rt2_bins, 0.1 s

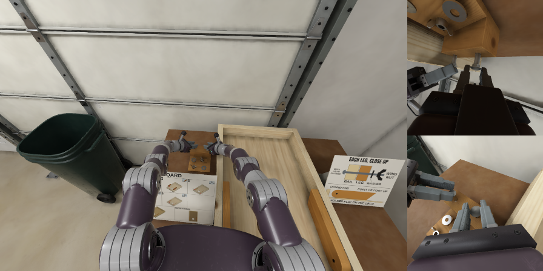R 699 46 110, 58 59 -56, 71 -70 0, 26. L 698 137 110, 59 -59 -56, 70 71 -1, 26. Base. Camera 24 9 930, 68 6 -73, 9 -100 0

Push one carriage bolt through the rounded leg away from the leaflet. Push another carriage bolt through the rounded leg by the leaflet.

0 128 128 134 128 128 128 223 128 128 134 128 128 128 223 128 128 128
